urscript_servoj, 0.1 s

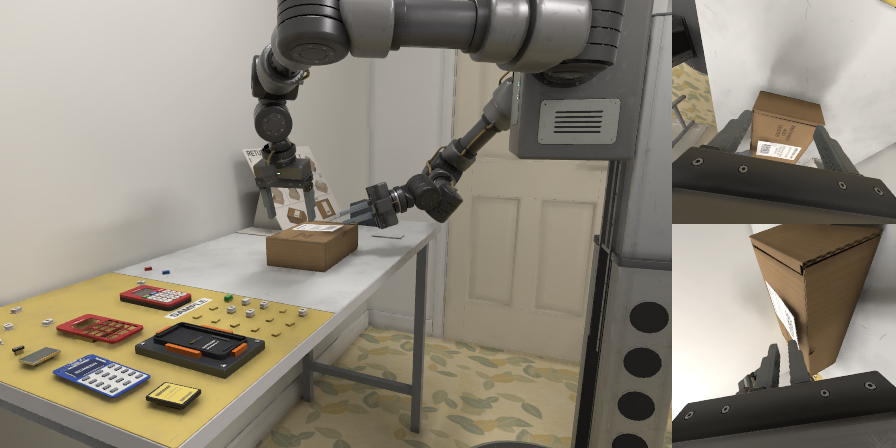R joints 45 27 -106 117 63 -48 -55, 510 -37 104, 85 43 -29, -33 1 -94, 13. L joints 94 28 -105 87 -60 14 59, 576 150 141, -1 -34 -94, 100 -4 0, 85. Torso joints 783. Base. Camera 185 1013 308, 31 -93 -20, -95 -32 0
servoj([0.7805, 0.4625, -1.8559, 2.0355, 1.1028, -0.8396, -0.9655]) # right
rq_move(225) # right
servoj([1.6332, 0.4944, -1.8336, 1.5221, -1.0441, 0.2511, 1.0352]) # left
rq_move(58) # left
set_torso([0.783])
set_base([0.000, 0.000, 0.0000])

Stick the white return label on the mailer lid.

servoj([0.8285, 0.5666, -1.8934, 2.1554, 1.0754, -0.8433, -0.9255]) # right
rq_move(169) # right
servoj([1.6321, 0.4881, -1.8329, 1.5199, -1.0441, 0.2496, 1.0392]) # left
rq_move(77) # left
set_base([0.000, 0.000, 0.0001])
